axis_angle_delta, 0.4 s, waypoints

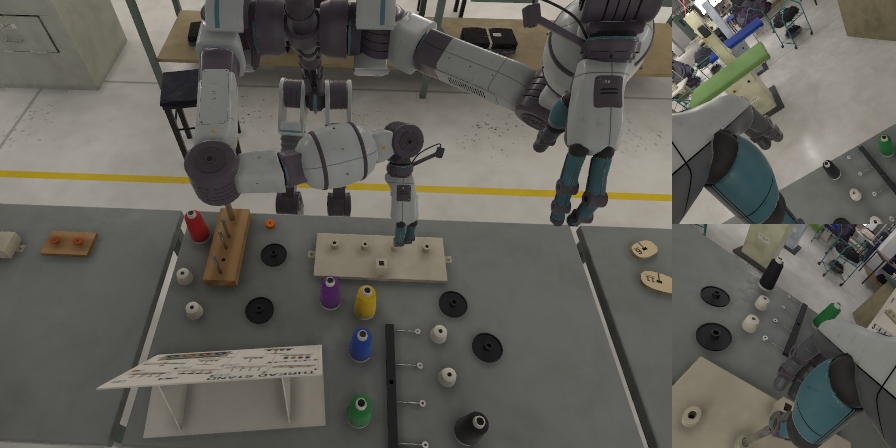R 526 283 910, -2 1 -100, 100 0 -2, 24, tips 21 37 152, 33 81 154, 9 82 154. L 738 442 1370, 0 0 -100, -100 0 0, 119, tips 21 14 152, 30 -130 154, 6 -130 154. Base. Camera 1183 134 1850, -58 -2 -81, -5 100 0

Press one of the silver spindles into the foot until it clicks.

right position: 0.1 -0.1 0.7; rotation: -0.57 -0.82 0.03 0.7; gripper: 3.0; thumb: 0.0 -0.5 0.2; index: 0.1 0.1 0.0; middle: 0.0 0.0 0.0
left position: 0.2 0.1 -0.1; rotation: -0.52 0.85 -0.02 0.1
base: 0.0 0.0 0.0
